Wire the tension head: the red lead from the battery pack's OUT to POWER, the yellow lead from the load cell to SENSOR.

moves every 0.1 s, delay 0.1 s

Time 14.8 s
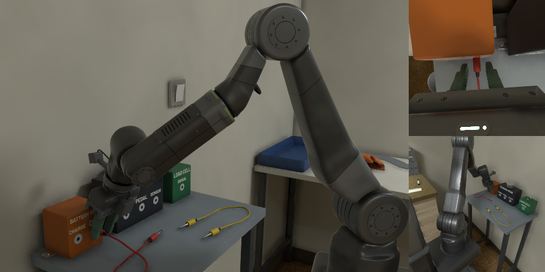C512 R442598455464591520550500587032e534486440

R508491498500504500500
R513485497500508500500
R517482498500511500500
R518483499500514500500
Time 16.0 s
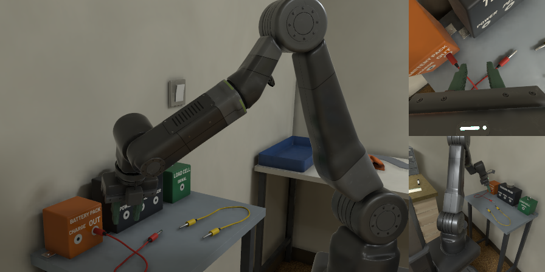C512 R457591458483591537591500543036e541482438

R511502507500518500500
R511502507500518500500
R512501507500518500500
R512501507500518500500
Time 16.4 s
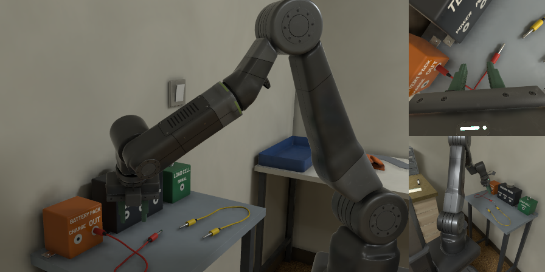C512 R461592461493591540599500517036e539483438

R511501506500518500500
R511502506500518500500
R511502506500518500500
R511502506500518500500
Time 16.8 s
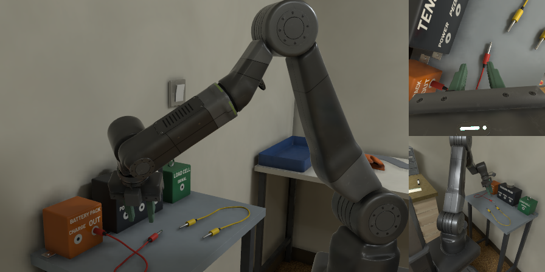C512 R466593463505592540599500486036e537485439

R511501505500517500500
R510501505500515500500
R509501504500514500500
R507500503500510500500
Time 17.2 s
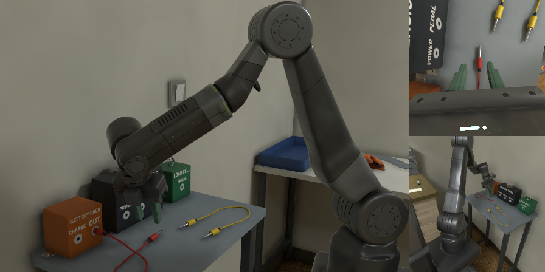C512 R469594465514591538594500466036e535485440

R505500502500506500500
hold
hold
hold
R501508500
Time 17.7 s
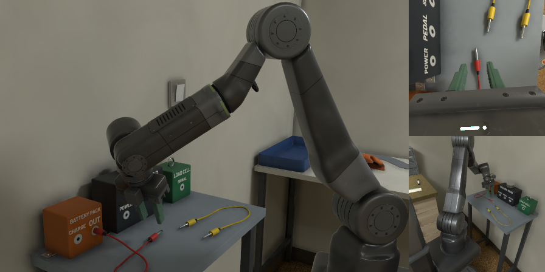C512 R471594466517591537591500458036e535486440

R501517500
R501523500
R500524500500500500500
R500519500
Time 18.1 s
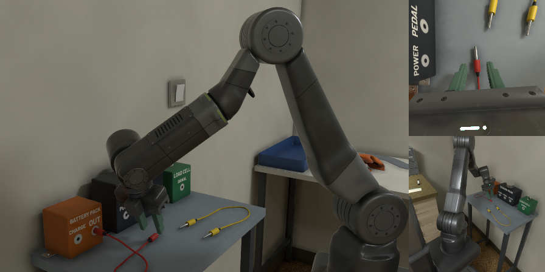C512 R471602466517591537591500458036e531488440

R501512500
hold
hold
hold
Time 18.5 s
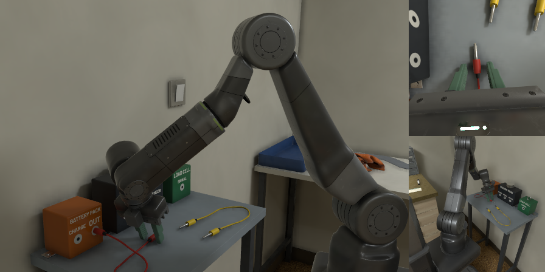C512 R471606466517591537591500458036e528490439

R501500500500500500464
hold
hold
hold
hold
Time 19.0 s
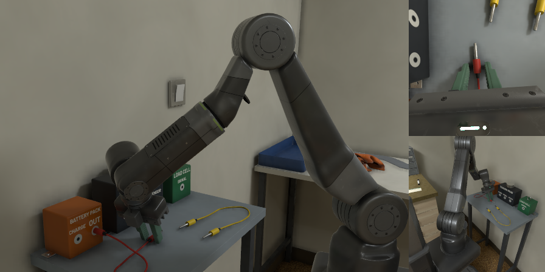C512 R470606466517591537591500458018e528490439

hold
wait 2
R501497501500498500500
R501495501500496500500
R501493502500492500500
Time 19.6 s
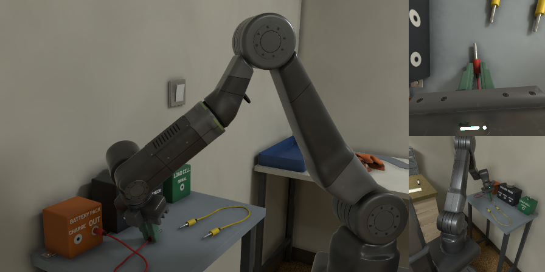C512 R470606466516591537592500461012e528490439

R501491502500488500500
R500488503500485501500
R500487503500483501500
R500487503500483500500
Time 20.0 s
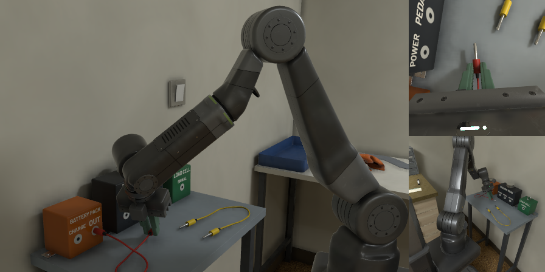C512 R470601467507591540598500481012e534486440

R500489503500483500500
R499491503500482500500
R499494503500482500500
R499497503500482500500
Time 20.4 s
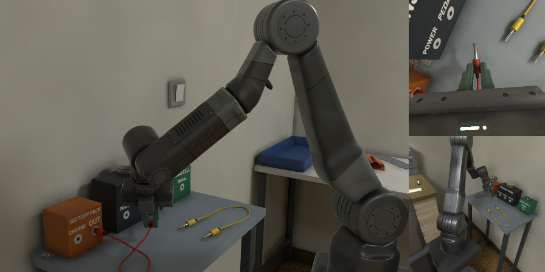C512 R469598468498591541600500504012e538484441

R499499504500483500500
R498499504500483500500
R498500503499482501500
R498499503499482501500
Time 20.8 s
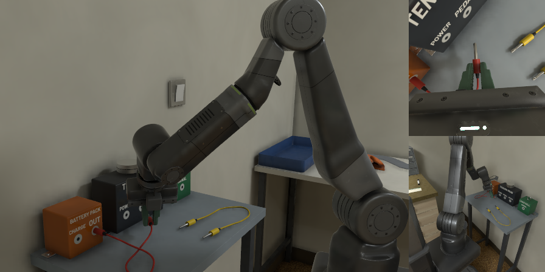C512 R468597469488591539595500530012e542482442

R499499503500482500500
R499500503500482500500
R499500502500483500500
R499499502500483500500
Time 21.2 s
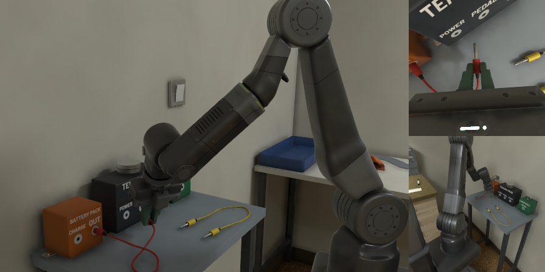C512 R467598470478592534584500555012e545480444

R499499503500482500500
R499500503500482501500
R499500502500483501500
R499499502500485500500
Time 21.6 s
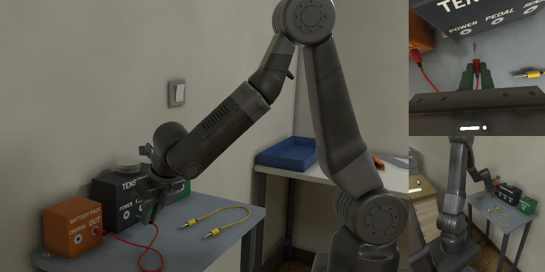C512 R466598471468591526564500577012e548478446

R499499502500487500500
R500500501500490500500
R501500500500494500500
R501500500500497500500
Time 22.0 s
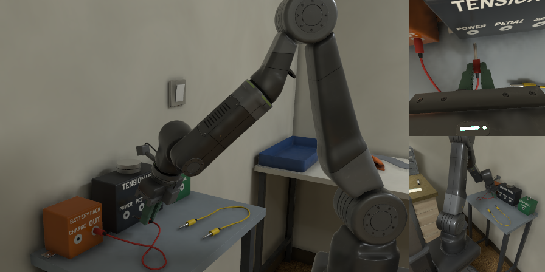C512 R466598472465591521552500585012e549478447

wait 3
R501499500
R500499500
R498499502
R495500504
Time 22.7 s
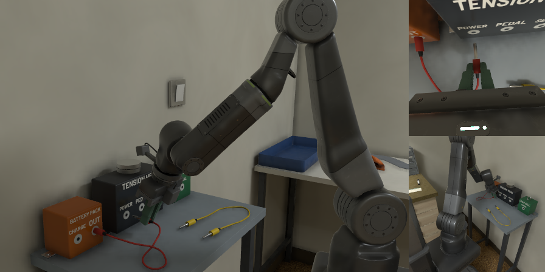C512 R466598472465591521551500586012e549478448

R492501505
R491500505
R492500505
R492499505
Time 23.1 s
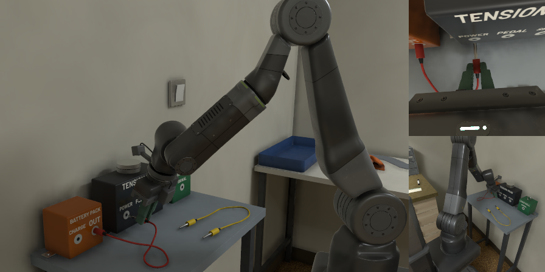C512 R463598474465591521551500586012e546479448

R492499505
R491499506
R491499506
R489499507
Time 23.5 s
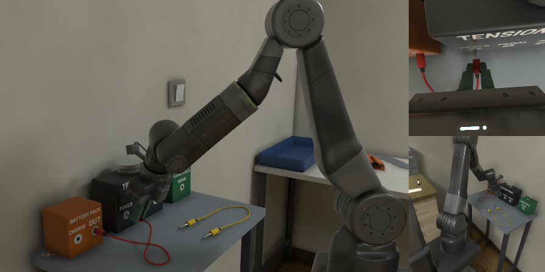C512 R459598476465592521551500586012e543480449

R487499508
R485499509
R485499509
R488500507
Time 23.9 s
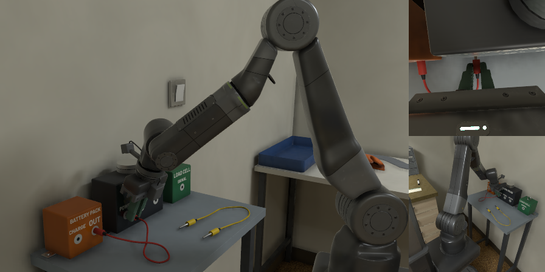C512 R456598478466592520551500586012e540482450

hold
hold
R493500504
R497500502
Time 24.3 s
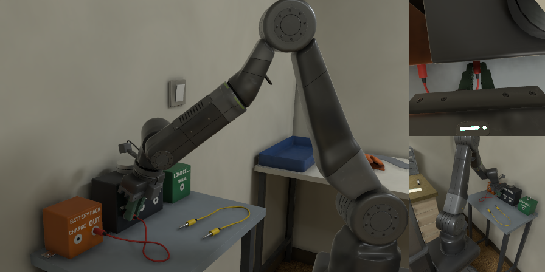C512 R455598478467592520551500586012e539482450

R500500500
R502500499
R503499499
hold
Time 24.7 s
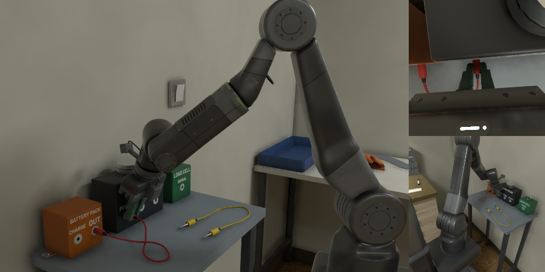C512 R455598478465591521551500586012e541482450

hold
R501499500
hold
hold
hold
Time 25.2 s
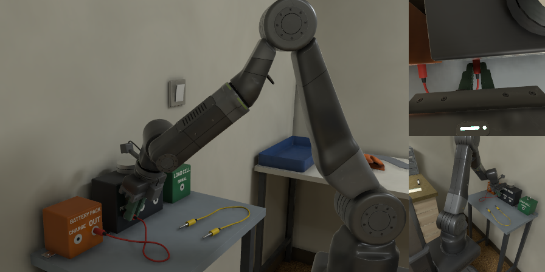C512 R455598478465591521551500586012e541482450

R502499499500500500520
hold
hold
hold
hold
